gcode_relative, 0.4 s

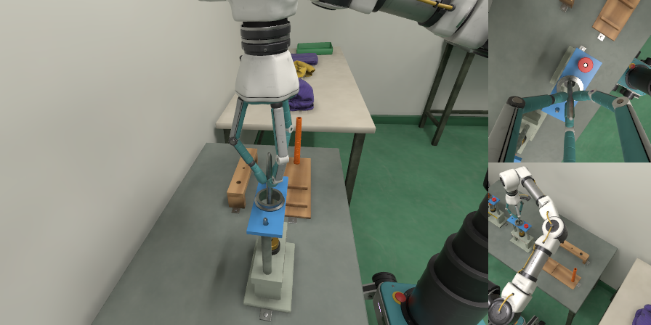R 521 140 289, 0 0 -100, -100 5 0, 6, tips 0 -9 201, 10 6 201, -7 4 200. Base. Camera 489 481 560, 17 -80 -57, -98 -16 -7

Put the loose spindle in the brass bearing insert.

G91 G1 X-0.5 Y-0.4 Z-6.9 A0.0 B0.0 C0.0 S0.0
